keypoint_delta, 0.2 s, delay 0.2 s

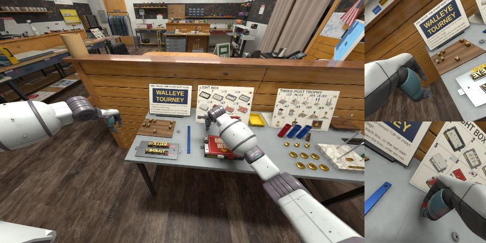R 193 660 670, 0 100 0, 12 0 99, 9, tips 21 38 154, 23 80 155, 9 55 93. L -394 525 527, 0 100 -1, -7 -1 -100, 15, tips 21 -33 153, 23 -83 155, 9 -54 93. Base. Head 7 42. Camera 688, 0 67 74, 100 0 0

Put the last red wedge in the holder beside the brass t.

R500497500501499509499499492t501515495i502486496m500500494 L500500500500500496500500505t500500500i500500500m500500499 B500500500
